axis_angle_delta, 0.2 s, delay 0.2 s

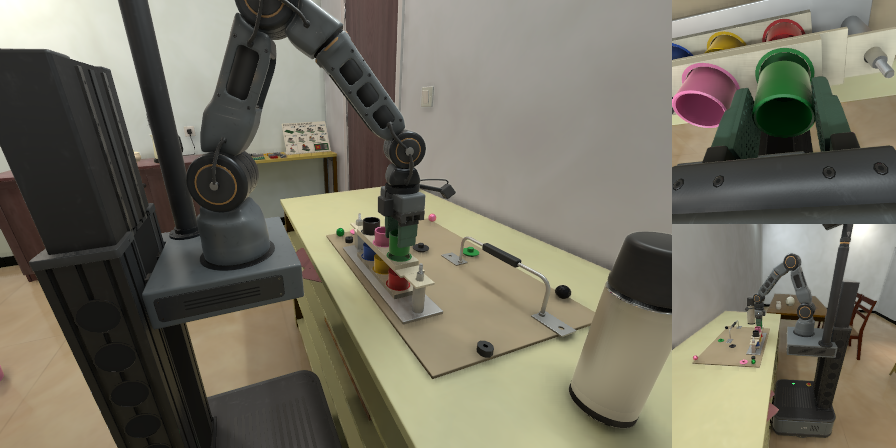R 402 -102 907, 0 0 -100, 0 -100 0, 45. Base. Camera 90 -632 1181, 28 89 -37, 95 -31 -4

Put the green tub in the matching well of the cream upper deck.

position: 0.0 0.0 -0.5; rotation: 0.83 -0.55 0.10 0.2; gripper: 4.2
base: 0.0 0.0 0.0
